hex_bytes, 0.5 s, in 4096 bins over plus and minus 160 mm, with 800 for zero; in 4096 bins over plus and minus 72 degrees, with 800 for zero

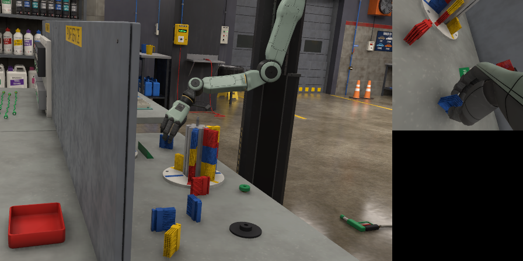R -82 457 1787, -33 94 11, -32 0 -95, 23, tips 19 34 149, 30 75 151, 8 77 150, -13 49 80. Base. Camera 510, 2 23 97, 100 -7 0

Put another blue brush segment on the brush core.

8107FE817800800800FFF8178B17C17F97997D77FC7AB7D58008077D4800800800
